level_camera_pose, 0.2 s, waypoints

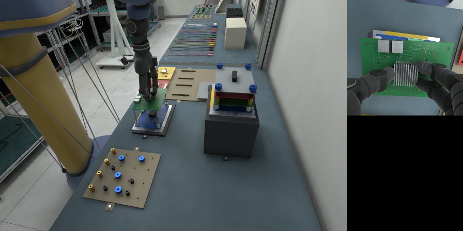R -129 408 669, 0 100 0, 15 0 99, 35, tips 0 -28 176, 15 29 178, -15 29 178. Base. Camera 538, -4 62 78, 100 7 0
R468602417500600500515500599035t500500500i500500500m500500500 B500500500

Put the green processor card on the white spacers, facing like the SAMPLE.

R467602417500600499521501598020t500515495i500488496m500488497
